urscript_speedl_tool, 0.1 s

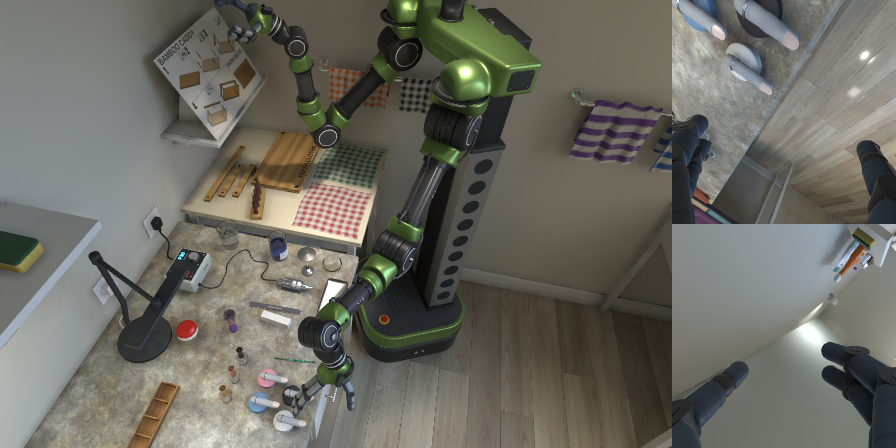R -283 486 1201, -58 -36 -73, 46 59 -66, 65, tips 0 -41 145, 12 41 147, -12 41 147. L -27 1147 441, -25 88 -41, 93 33 15, 126, tips 0 75 145, 12 -74 147, -12 -74 147. Base. Camera 1219, 0 73 68, 100 0 0

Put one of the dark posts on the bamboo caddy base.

speedl(in_tool([0.187, 0.073, -0.009, -0.24, 0.62, 0.00]), a=5) # right
rq_move(127) # right
set_thumb([0.000, 0.000, 0.000]) # right
set_index([0.000, -0.021, 0.002]) # right
set_middle([0.000, -0.021, 0.002]) # right
speedl(in_tool([0.000, 0.000, 0.000, 0.00, 0.00, 0.00]), a=5) # left
rq_move(0) # left
set_thumb([0.000, 0.000, 0.000]) # left
set_index([0.000, 0.000, 0.000]) # left
set_middle([0.000, 0.000, 0.000]) # left
set_base([0.000, 0.000, 0.00])
